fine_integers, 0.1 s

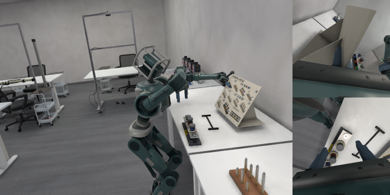R 263 -31 217, 1 1 -100, 53 85 1, 80. L 610 242 221, 23 -96 -16, -82 -28 50, 3. Base. Camera 460 -1490 747, -29 90 -32, 96 27 -11
26265,-3134,21699,8584,30157,127,8006,61033,24166,22073,16797,-7123,9189,279,0,0,0

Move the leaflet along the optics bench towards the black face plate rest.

26239,-3142,21705,8583,30155,127,8006,60937,24133,19612,16770,-7120,9190,0,-12,25,1
